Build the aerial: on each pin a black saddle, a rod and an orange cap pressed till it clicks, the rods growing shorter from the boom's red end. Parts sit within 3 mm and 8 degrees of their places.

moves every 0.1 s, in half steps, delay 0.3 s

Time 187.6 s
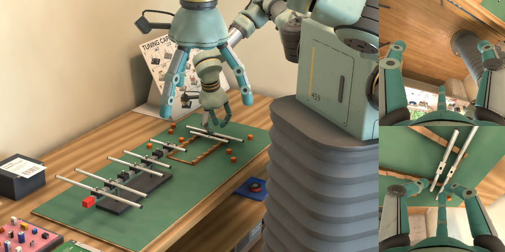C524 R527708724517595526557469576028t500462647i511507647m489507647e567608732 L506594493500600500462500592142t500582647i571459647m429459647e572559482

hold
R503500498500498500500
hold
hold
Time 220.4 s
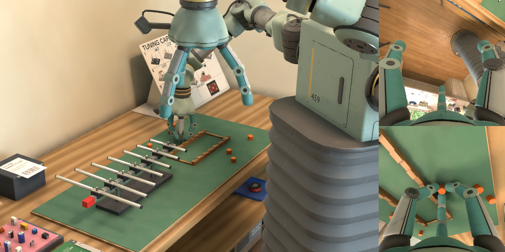C524 R497721726500600500504500600015t500485647i514508647m487507647e550615729 L506594493500600500462500592142t500582647i571459647m429459647e572559483

R502452496
R500420488502502499500
R493396474502504499500m512493494
R480390444502518499500e521490508
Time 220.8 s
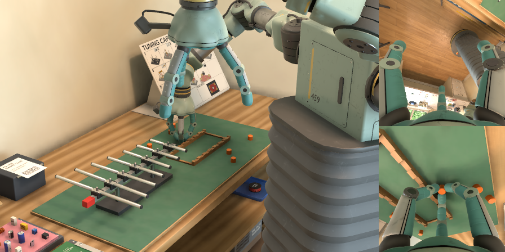C524 R497720726500600500504500600012t500486646i513507646m489506646e551615729 L506594493500600500462500592142t500582647i571459647m429459647e572559483

R464396414500534500500
R452412387500546500500
R444428370500552500500
R441444361500554500500
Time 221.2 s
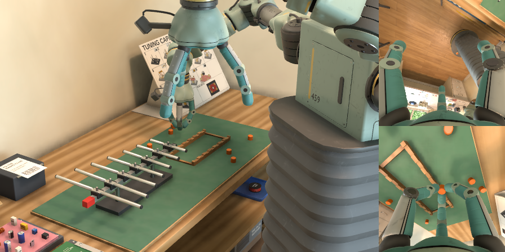C524 R496706722500600500508500600012t500486646i513507646m489506646e556612731 L506594493500600500462500592142t500582647i571459647m429459647e572559483

R439456354500556500500
R438468353500556500500
R439476350500556500500
R437482351500556500500
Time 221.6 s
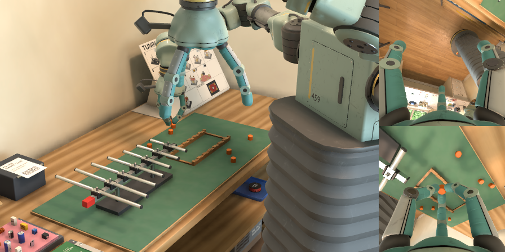C524 R487695703500600500533500594012t500486646i513507646m489506646e550613729 L506594493500600500462500592142t500582647i571459647m429459647e572559483

R439486350500556500500e376510431
R439490350500556500500
R439492350500556500500
R439496350501556502500
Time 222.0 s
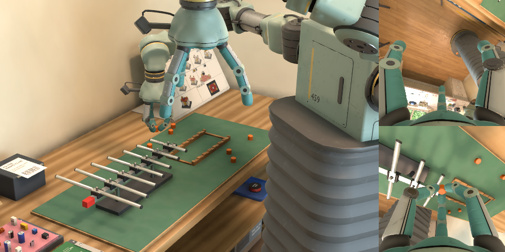C524 R479692684501600500556500583012t500486646i513507646m489506646e534615723 L506594493500600500462500592142t500582647i571459647m429459647e572559483

R436496349499556503500
R438498348499556503500
R438496348498556501500
R438496348500554500500
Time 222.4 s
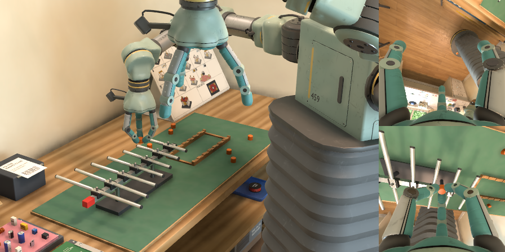C524 R467691659501600500579499561012t500486646i513507646m489506646e516616711 L506594493500600500462500592142t500582647i571459647m429459647e572559482

R439496350500554500500
R439496350500554500500
R441498353501554502500
R446498366499550503500
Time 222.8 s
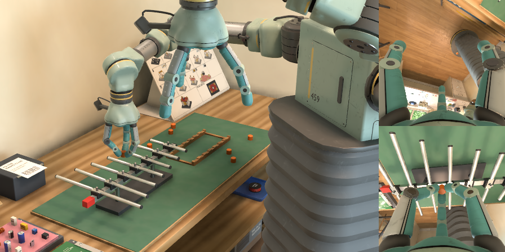C524 R457691636501600500593499536012t500486646i513507646m489506646e501619694 L506594493500600500462500592142t500582647i571459647m429459647e573559482

R455500387499542503500
R469502418498532501500
R481506446500522500500
R492506472
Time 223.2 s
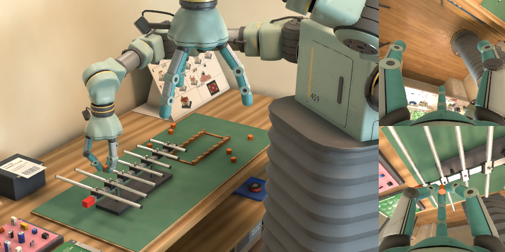C524 R449692617501600500599499512012t500486646i513507646m489506646e491622673 L506594493500600500462500592142t500582647i571459647m429459647e573559482

R497506488
hold
hold
hold
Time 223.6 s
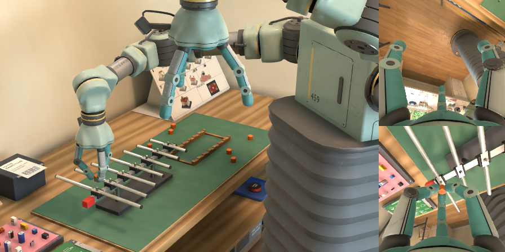C524 R445693606501600500600499497012t500486646i513507646m489506646e488623662 L506594492500600500462500592142t500582647i571459647m429459647e573559482

hold
hold
hold
R503498501500502500500
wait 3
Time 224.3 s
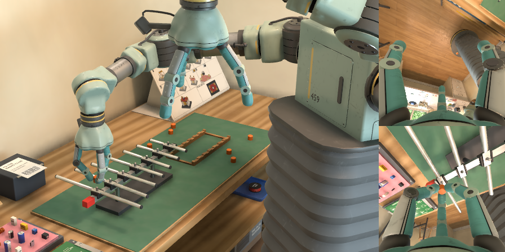C524 R444693606501600500600499497012t500486646i513507646m489506646e487624661 L506594492500600500462500592142t500582647i571459647m429459647e573559482

hold
hold
hold
R504496502
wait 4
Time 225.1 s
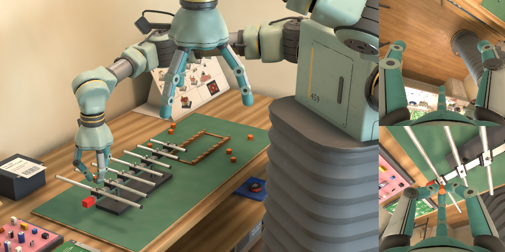C524 R444693606501600500600499496012t500486646i513507646m489506646e487624661 L506594493500600500462500592142t500582647i571459647m429459647e573559482

R503500501i487495494m512494493
R503504501
R503508501
R504510500
R504510500
R504510500
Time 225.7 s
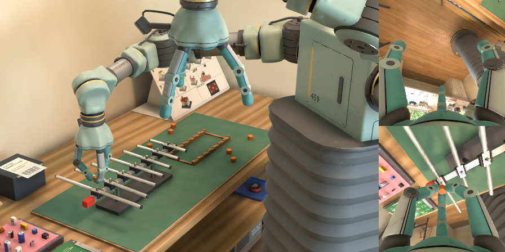C524 R444694606501600500600499496012t500486646i513508646m489506646e487624661 L506594493500600500462500592142t500582647i571459647m429459647e573559482

R503510501
R503510501
R503510501
R503510501
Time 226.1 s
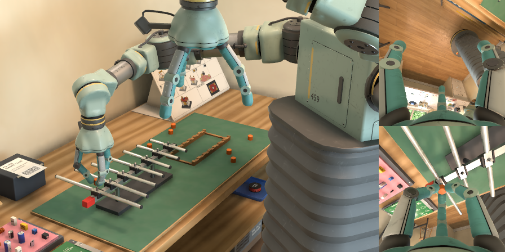C524 R444696606501600500600499496012t500486646i513508646m489506646e488625661 L506594493500600500462500592142t500582647i571459647m429459647e573559482

R503510501
R503512501i488493493
Ri489494494m511494494
R504506502t500505498i491495496m509496496
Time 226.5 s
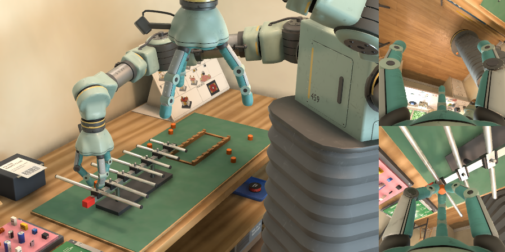C524 R444697606501600500600499496012t500486646i513508646m489506646e488626661 L506594493500600500462500592142t500582647i571459647m429459647e573559482

hold
hold
hold
Rt500503499i496498498m505498498
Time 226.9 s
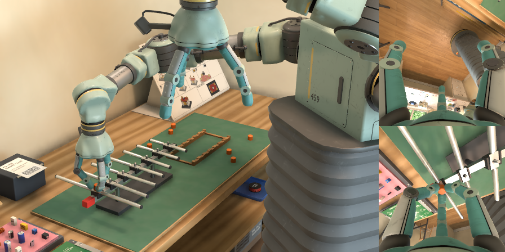C524 R444699606501600500600499496012t500486646i513507646m489506646e488627661 L506594492500600500462500592142t500582647i571459647m429459647e573559482

Rt500501500i501500500m501500500
Rt500499500i501501500m499501500
Rt500497500i502502500m498502500
hold
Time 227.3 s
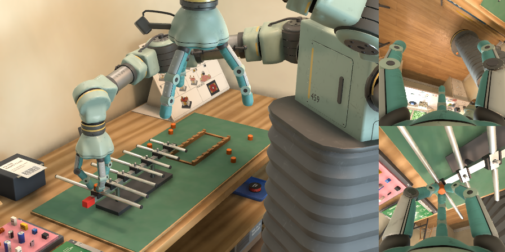C524 R444699606501600500600499496013t500485646i513507647m488506647e488627661 L506594492500600500462500592142t500582647i571459647m429459647e573559482

Ri502501500
hold
Rm498501500
R502494499
R502492499
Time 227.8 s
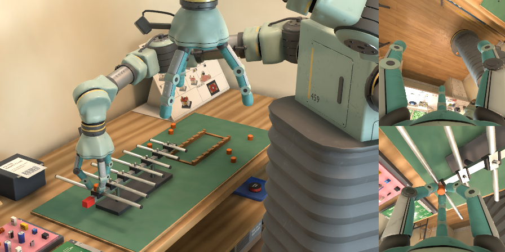C524 R444700606501600500600499496019t500482646i515509647m486508647e488627661 L506594493500600500462500592142t500582647i571459647m429459647e573559482

R502486499
R504480500
R504474500
R504474502
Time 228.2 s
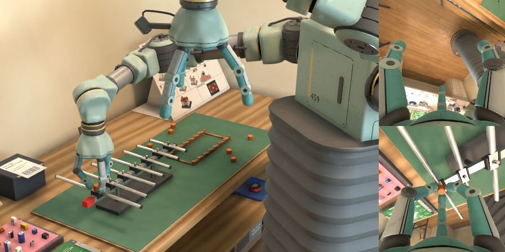C524 R444699606501600500600499496021t500482646i516509647m484509647e488627661 L506594493500600500462500592142t500582647i571459647m429459647e573559482

R504480502
hold
R503492501
hold
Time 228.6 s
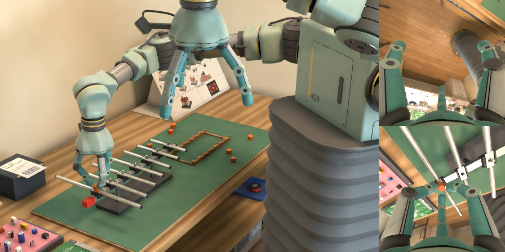C524 R444696606501600500600499496021t500482646i516509647m484509647e488626661 L506594493500600500462500592142t500582647i571459647m429459647e573559482

hold
hold
Rt500504500i496498500m504497500
Rt500505500i495497500m505497500
Rm505497500
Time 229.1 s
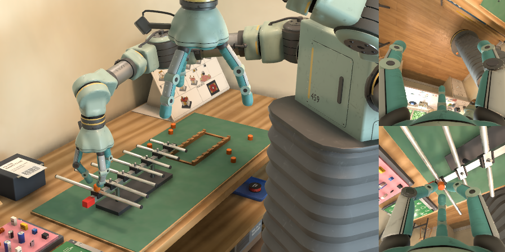C524 R444695606501600500600499496021t500482646i516509647m484509647e488625661 L506594493500600500462500592142t500582647i571459647m429459647e573559482

Rt500505500i495497499m506497499
Rt500505500i495497499m506497499
Rt500505500i495497500m505497500
Rt500505500i496498500m504497500
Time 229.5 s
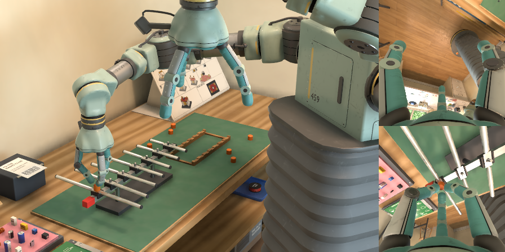C524 R444695606501600500600499496011t500487646i512507647m489507647e488625661 L506594493500600500462500592142t500582647i571459647m429459647e573559482

Rt500505500i496498500m504498500
Rt500502499i497498498m504498498
R503498501t500504498i494496497m507496497
Rt500505497m507495496
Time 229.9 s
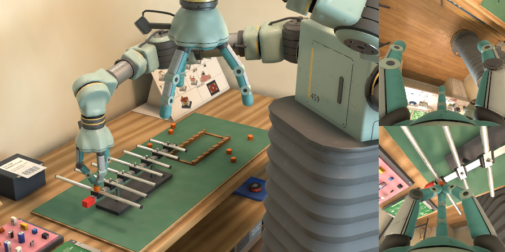C524 R444695606501600500600499496001t500492647i507504647m493504648e488625661 L506594493500600500462500592142t500582647i571459647m429459647e573559482

Rt500505498i494497497
R503500501
R503504501i494497497
R503510501
R503514501
R503518501
R504524502
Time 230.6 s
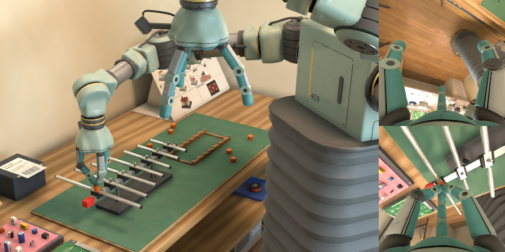C524 R444696606501600500600499496000t500492647i507503647m494503648e488625661 L506594493500600500462500592142t500582647i571459647m429459647e573559482

R504528502m505497497
R502530503t500507496i491496495m508496495
Rm509495495
hold
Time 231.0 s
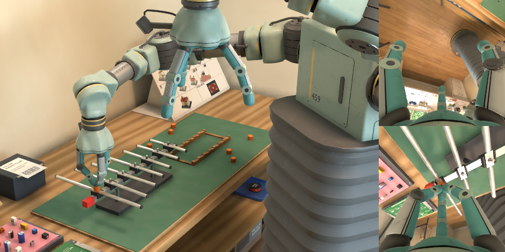C524 R445696606500600500600500496000t500492647i507503647m495503647e488626661 L507594492500600500462500592142t500582647i571459647m429459647e573559482

Rt500507497
hold
hold
R502506503t500505497i492496496m507496496
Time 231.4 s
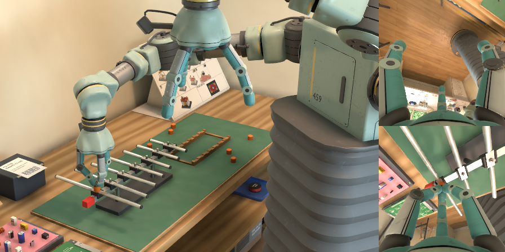C524 R444697606500600499600500496000t500492647i508504647m495503646e488626661 L507594492500600500462500592142t500582647i571459647m429459647e572559482

R503484505t500498499i499500499m499500499
R505464509t500490500i507505500m490505500
R507446519t500488500i510507500m488507500
R517442551
R530452587t500495500
R537468622
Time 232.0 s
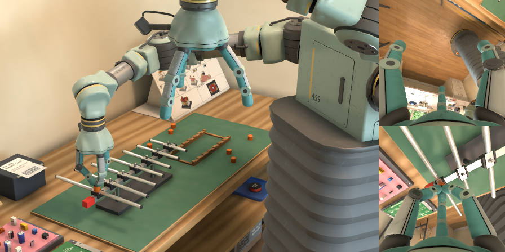C524 R444696606501600500600499496000t500491646i508504646m494504646e488625661 L506595492500600500462500592142t500582647i571459647m429459647e572559483

R541482644
R541492655500500500500
R540498658
R541502660
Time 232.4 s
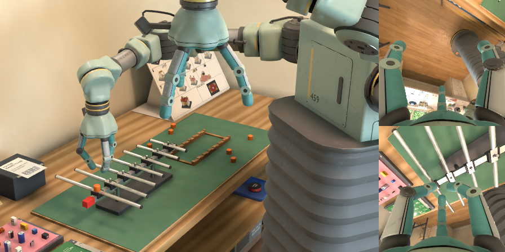C524 R447688616500600500600500496024t500480647i517510647m483510646e490621672 L507594492500600500462500592142t500582647i571459647m429459647e573558482

R543504659
R545504658
R545506658
R545510658
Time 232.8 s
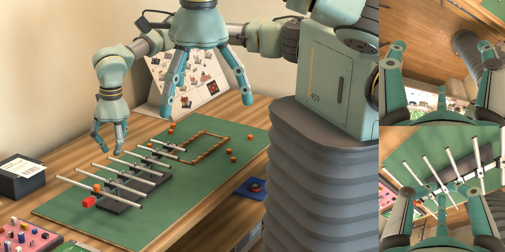C524 R453688639500600500600500496025t500480647i517510647m483510646e500619692 L506594493500600500462500592142t500582647i571459647m429459647e573559482

R543514659
R544522656
R541526655
R542538653
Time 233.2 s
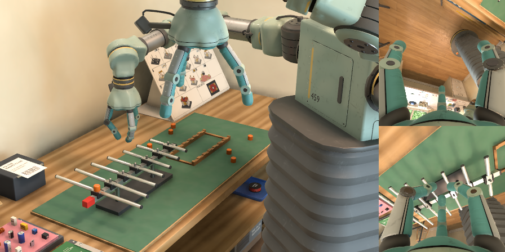C524 R459689663500600500600500496025t500480647i517510647m483510646e513618707 L506594493500600500462500592142t500582647i571459647m429459647e573559482

R541548648
R541564644
R537576634
R531582612
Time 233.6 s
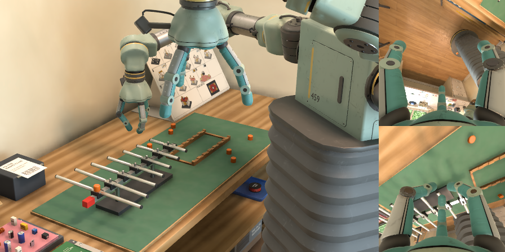C524 R464693684500600500600500496025t500480647i517510647m483510646e526617718 L506594493500600500462500592142t500582647i571459647m429459647e573559482

R524578586
R516564553
R509546527
R506528510
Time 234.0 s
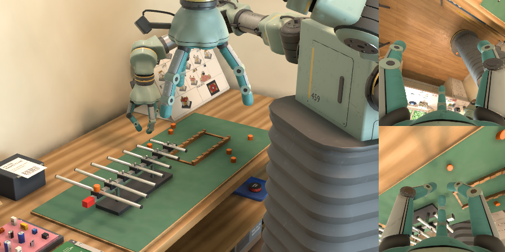C524 R470704708501600500600499496025t500480647i517510647m483510646e533616722 L506594493500600500462500592142t500582647i571459647m429459647e572559482

R504516502
hold
hold
hold
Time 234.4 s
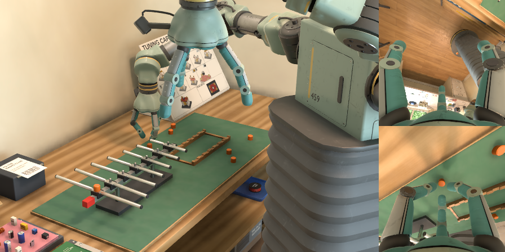C524 R471713714501600500600499496025t500480647i517510647m483510646e532618722 L506594493500600500462500592142t500582647i571459647m429459647e572559482

hold
hold
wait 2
R502496496
hold
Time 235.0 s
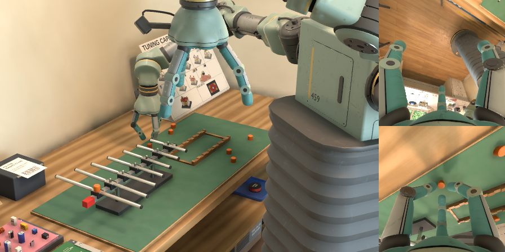C524 R472715715500600500600500496025t500480647i517510647m483510646e532619721 L506594493500600500462500592142t500582647i571459647m429459647e572559482

R502496496
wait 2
R502506496
R502518496
R502532496
R503536498
R503530498
